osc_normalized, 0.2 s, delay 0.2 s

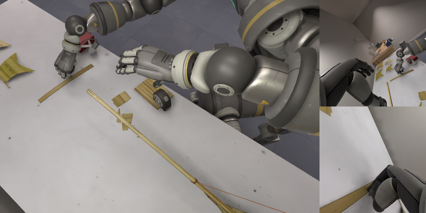R 851 -9 764, 27 -7 -96, 39 92 4, 0, tips 18 37 67, 15 39 104, 5 37 62, -9 33 56, -19 33 50. L 571 272 1092, 38 -26 -89, -74 50 -45, 66, tips 12 0 104, 18 -79 105, 4 -78 106, -11 -79 102, -23 -80 90. Camera 578 566 1466, -8 -48 -87, -99 14 1

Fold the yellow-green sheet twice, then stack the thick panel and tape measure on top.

[-0.049, -0.013, 0.000, 0.000, 0.000, 0.000, 1.00, 0.000, 0.000, 0.000, 0.000, 0.000, 0.000, 0.000, 0.000, 0.000, 0.000, 0.000, 0.000, 0.000, 0.000, 0.000, 0.000, 0.000, 0.000, 0.000, 0.000, 0.000, -0.64, 0.000, 0.000, 0.000, 0.000, 0.000, 0.000, 0.000, 0.000, 0.000, 0.000, 0.000, 0.000, 0.000, 0.000, 0.000]
